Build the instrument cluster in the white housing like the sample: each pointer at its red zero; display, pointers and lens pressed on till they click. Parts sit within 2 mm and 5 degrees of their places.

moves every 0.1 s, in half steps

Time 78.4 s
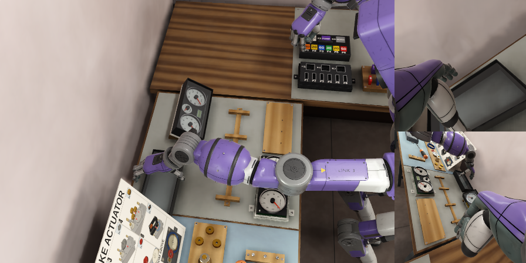C553 R571744515499600500419499442000t521545581i517548625m506543574r490540566e634742568 L454793428500600500599500484096t515523617i521384618m504383619r488382615e548746398

R508492516499498498500e472532494
Re483520497
L500500500
hold
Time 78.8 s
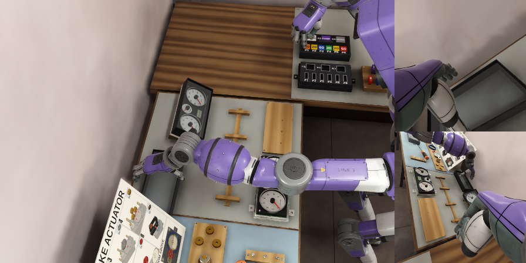C553 R572743517500600499419500441000t521545581i517548625m506543574r490540566e630747568 L454793428500600500599500483096t515523617i521384618m504383619r488382615e548746398

hold
L500514500
L499528498
L498538501
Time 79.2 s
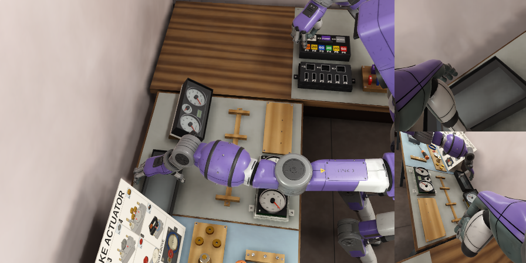C553 R572743517500600499419500441000t521545581i517548625m506543574r490540566e630747568 L454797427500600500599500483096t515523617i521384618m504383619r488382615e548747399

L498534501502500499500
L500530500
L499526498
L500516500
